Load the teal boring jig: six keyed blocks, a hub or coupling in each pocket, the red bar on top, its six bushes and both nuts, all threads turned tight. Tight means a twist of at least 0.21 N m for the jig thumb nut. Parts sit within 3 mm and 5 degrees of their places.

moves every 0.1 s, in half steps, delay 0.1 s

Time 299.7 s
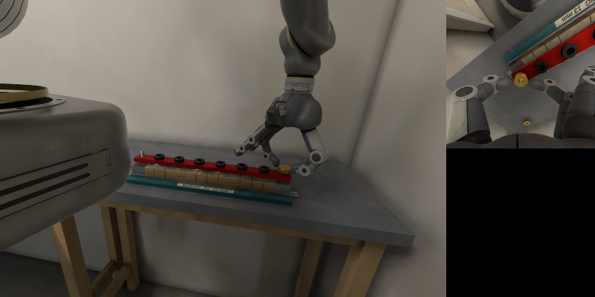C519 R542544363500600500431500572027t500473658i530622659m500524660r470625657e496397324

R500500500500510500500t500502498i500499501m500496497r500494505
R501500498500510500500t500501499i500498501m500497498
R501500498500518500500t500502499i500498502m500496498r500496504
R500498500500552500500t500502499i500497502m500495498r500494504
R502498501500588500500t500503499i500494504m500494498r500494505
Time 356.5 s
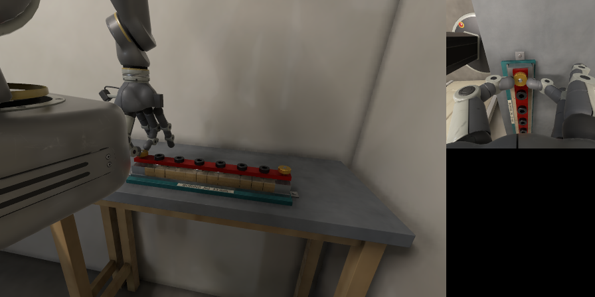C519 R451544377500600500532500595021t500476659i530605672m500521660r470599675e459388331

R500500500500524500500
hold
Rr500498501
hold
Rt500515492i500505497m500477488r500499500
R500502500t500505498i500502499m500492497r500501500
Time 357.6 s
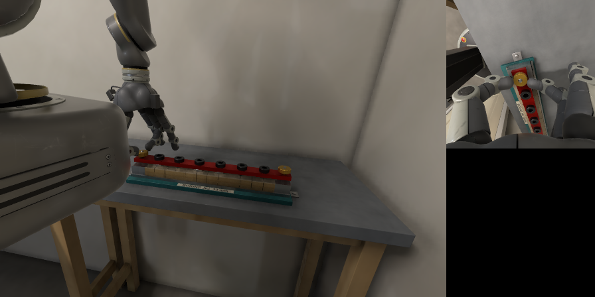C519 R451544377499600500545500589028t500473659i530601674m500524660r470596676e459388330

R521476495i500516489m500503500r500517490
R543478492i500513491r500516490
R573484488t500500499i500512491r500515489
R595488486i500510492r500512491
R605494483i500508493r500509493
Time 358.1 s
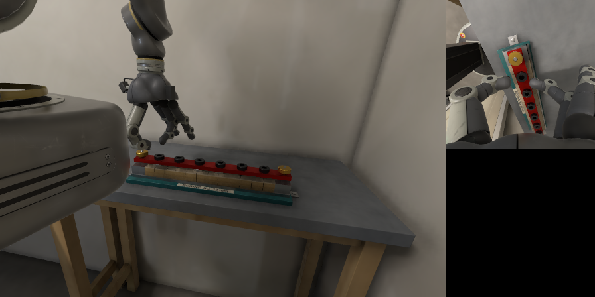C519 R466538375499600500545500589033t500470658i530620661m500527661r470620661e463385323

R610496483
R610496483
R610496483e543506487
R611498481r500500499
R611498481
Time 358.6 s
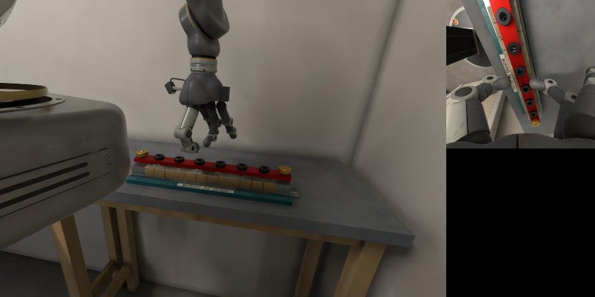C519 R497537370499600500545501589033t500471658i530624657m500527661r470624658e475387319

R610498483r500502498
R610498483
R610498483
R607498484
R598502483
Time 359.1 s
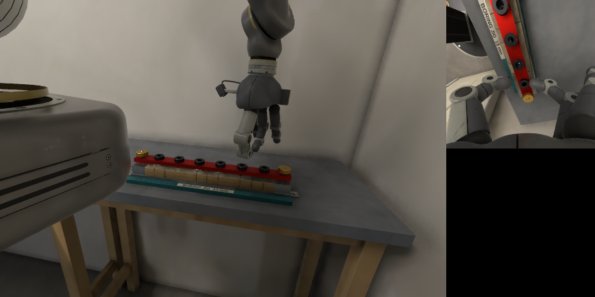C519 R528537366499600500545501589033t500471658i530624657m500527661r470623659e488391318

R583506486
R558514491
R535518494
R515516497
R503510499
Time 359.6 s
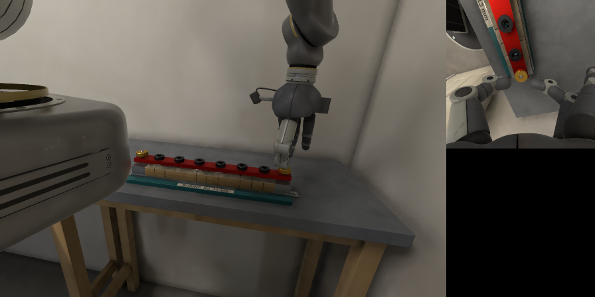C519 R542541363499600500545501589033t500471658i530624657m500527661r470623658e497396319

hold
R499500502
hold
hold
R500508500
R500516500
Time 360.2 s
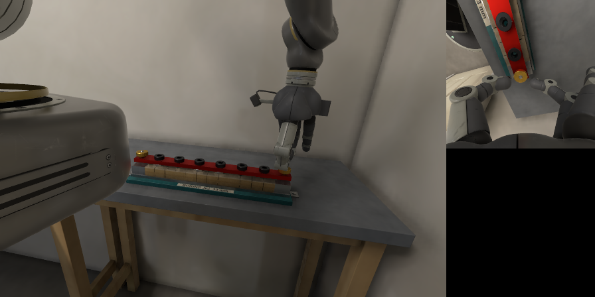C519 R542541363500600500545500589033t500471658i530624657m500527661r470623658e497396320

R500516500
R500510500
R498506499
hold
hold
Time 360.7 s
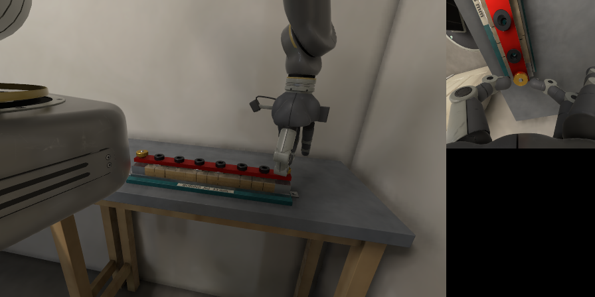C519 R542544363499600500545500589033t500471658i530624657m500527661r470623658e499398321

hold
R500500500500506500500t500508500m500491499r500502498
R500500500500510500500t500501500m500498499
R500500500500510500500t500503499i500497503m500494497r500499500
R500498500500510500500t500505500i500501500m500495500r500502498
